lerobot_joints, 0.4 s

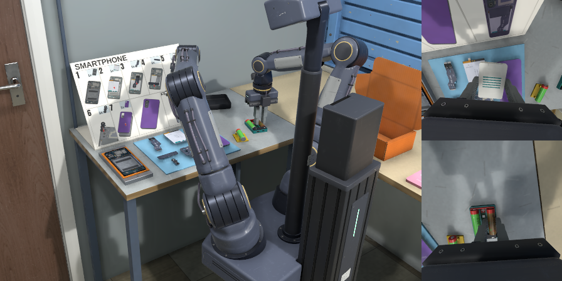R joints -15 -2 -12 112 -22 72 35, 344 -267 24, 0 0 -100, -41 -91 0, 17. L joints -32 35 8 72 -20 87 18, 456 -11 82, 0 0 -100, -41 -91 0, 57. Torso joints 278. Base. Camera -664 972 808, 63 -61 -48, -69 -72 1
{"right_j1.pos": -15.1, "right_j2.pos": -1.6, "right_j3.pos": -12.0, "right_j4.pos": 112.1, "right_j5.pos": -21.5, "right_j6.pos": 71.7, "right_j7.pos": 34.8, "right_grip.pos": 16, "left_j1.pos": -31.7, "left_j2.pos": 35.2, "left_j3.pos": 8.3, "left_j4.pos": 71.7, "left_j5.pos": -20.3, "left_j6.pos": 86.8, "left_j7.pos": 18.1, "left_grip.pos": 52, "t1.pos": 278.0, "forward.pos": 0.0, "left.pos": 0.0, "turn_left.pos": 0.0}

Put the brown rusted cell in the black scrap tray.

{"right_j1.pos": -15.9, "right_j2.pos": -2.3, "right_j3.pos": -10.9, "right_j4.pos": 107.9, "right_j5.pos": -20.9, "right_j6.pos": 77.0, "right_j7.pos": 34.8, "right_grip.pos": 9, "left_j1.pos": -31.7, "left_j2.pos": 35.2, "left_j3.pos": 8.3, "left_j4.pos": 71.7, "left_j5.pos": -20.3, "left_j6.pos": 86.8, "left_j7.pos": 18.1, "left_grip.pos": 43, "t1.pos": 278.0, "forward.pos": 0.2, "left.pos": -0.1, "turn_left.pos": 0.0}
